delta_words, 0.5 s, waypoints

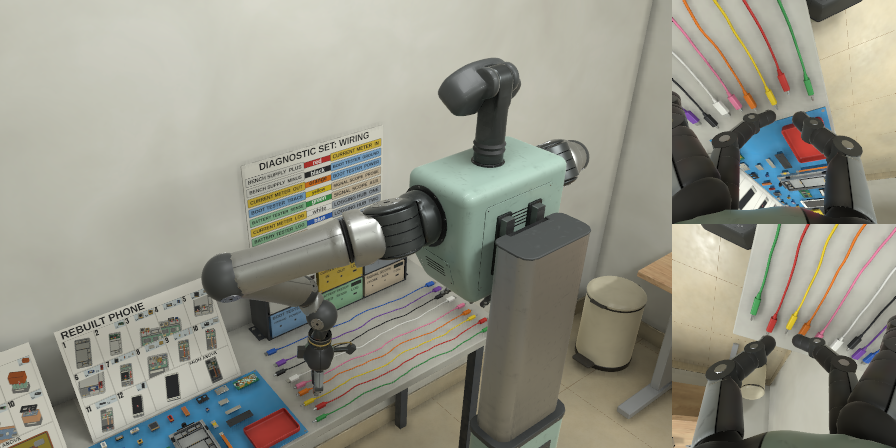R 399 1208 1593, 0 99 11, -89 -5 46, 18, tips 0 -19 145, 23 103 129, 0 17 146, -23 103 129. L -85 1209 1251, -10 99 3, 13 4 -99, 18, tips 0 19 145, 23 -103 129, 0 -17 147, -23 -103 129. Base. Camera 1299, -1 50 86, 100 3 0

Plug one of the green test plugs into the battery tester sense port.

R right 29 down 32 near 29 tipnear 4 cw 22 open 1t500499499i500500500m500500500r500500500 L right 12 down 32 near 37 tipnear 1 ccw 22 tipright 3 open 1t500500500i500500500m500499500r500500500 B500500500
